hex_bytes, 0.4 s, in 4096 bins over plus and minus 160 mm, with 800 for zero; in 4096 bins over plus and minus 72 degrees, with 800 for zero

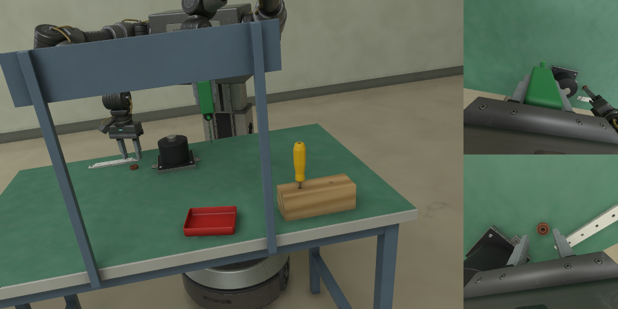R -407 524 1253, 4 100 -1, -95 4 32, 48. L -117 333 1196, 0 100 0, -99 0 -17, 42. Base. Camera 575, -4 41 91, 99 10 0

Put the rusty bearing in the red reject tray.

80181A8197E880B7FF913800800800800800800B9E800800800
